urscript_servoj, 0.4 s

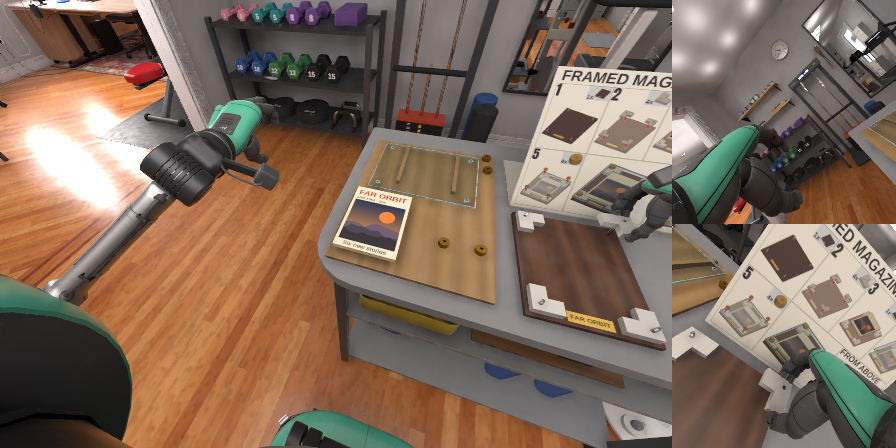R joints 50 40 -24 69 44 -65 2, 653 -382 862, 0 -1 -100, 100 2 0, 46, tips 15 15 124, 24 76 125, 6 76 125, -10 43 56, -22 42 51. L joints -3 47 8 135 5 -51 41, 524 319 1013, 66 13 -74, -74 -3 -67, 57, tips 15 -11 124, 24 -83 125, 6 -83 126, -10 -40 66, -22 -39 60. Torso joints 246. Base. Head 19 42. Camera 131 28 1295, 61 25 -75, 33 -94 -4
servoj([0.8672, 0.6912, -0.4133, 1.2076, 0.7658, -1.1320, 0.0416]) # right
rq_move(133) # right
set_thumb([0.015, 0.015, 0.124]) # right
set_index([0.024, 0.076, 0.125]) # right
set_middle([0.006, 0.076, 0.125]) # right
set_ring([-0.010, 0.043, 0.056]) # right
set_little([-0.022, 0.042, 0.051]) # right
servoj([-0.0519, 0.8254, 0.1339, 2.3576, 0.0852, -0.8885, 0.7090]) # left
rq_move(104) # left
set_thumb([0.015, -0.011, 0.124]) # left
set_index([0.024, -0.083, 0.125]) # left
set_middle([0.006, -0.083, 0.126]) # left
set_ring([-0.010, -0.040, 0.066]) # left
set_little([-0.022, -0.039, 0.060]) # left
set_torso([0.246])
set_base([0.000, 0.000, 0.0000])
set_head([0.3397, 0.7386])

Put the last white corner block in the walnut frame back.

servoj([0.8634, 0.6758, -0.4202, 1.1782, 0.7552, -1.1024, 0.0326]) # right
rq_move(172) # right
set_thumb([0.017, 0.038, 0.120]) # right
set_index([0.023, 0.065, 0.123]) # right
set_middle([0.005, 0.066, 0.122]) # right
set_little([-0.021, 0.042, 0.051]) # right
servoj([-0.0528, 0.8253, 0.1346, 2.3585, 0.0850, -0.8887, 0.7090]) # left
set_middle([0.006, -0.084, 0.126]) # left
set_base([0.000, 0.000, 0.0003])
set_head([0.3398, 0.7367])
